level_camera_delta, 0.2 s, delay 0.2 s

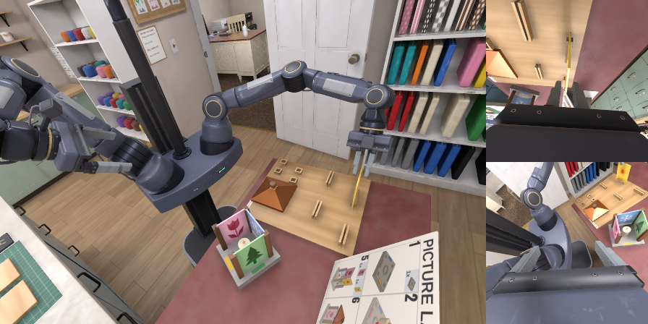R -363 261 427, 46 66 59, 54 31 -78, 110. L 281 522 504, -26 86 -43, 85 0 -52, 22. Base. Camera 663, -12 63 77, 98 18 0

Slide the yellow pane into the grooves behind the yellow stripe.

R500500500 L496531493500500500500 B500500500
